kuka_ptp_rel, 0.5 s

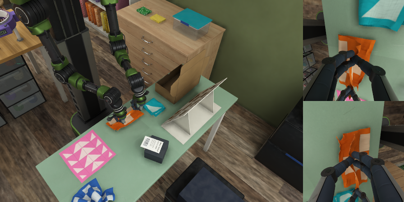R joints -15 7 90 -4 -72 -163, 502 -95 66, -26 7 -96, -96 0 26, 0, tips 0 -6 147, 12 4 147, -12 5 148. L joints -21 9 88 -6 -72 -156, 502 43 67, -26 -7 -96, 97 0 -26, 0, tips 0 5 146, 12 -6 148, -12 -1 146. Torso joints 723. Base. Camera 1192 -524 1204, -45 46 -77, 70 71 2

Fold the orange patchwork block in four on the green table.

R: PTP_REL {A1 1.48, A2 9.57, A3 -19.11, A4 2.01, A5 2.64, A6 -1.60}
L: PTP_REL {A1 2.16, A2 9.70, A3 -19.64, A4 3.22, A5 3.29, A6 -2.22}
